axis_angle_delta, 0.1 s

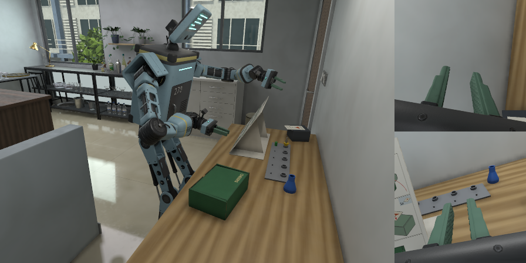R 428 -166 162, 98 -2 -18, -3 -100 -3, 21. L 640 216 364, 84 -48 -25, -28 1 -96, 32. Base. Camera 749 -1317 614, -36 86 -35, 92 39 2

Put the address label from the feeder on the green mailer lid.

right position: 0.0 0.0 0.0
left position: 0.0 -0.1 0.0; rotation: 0.93 0.23 0.30 0.1
base: -0.1 2.9 0.6
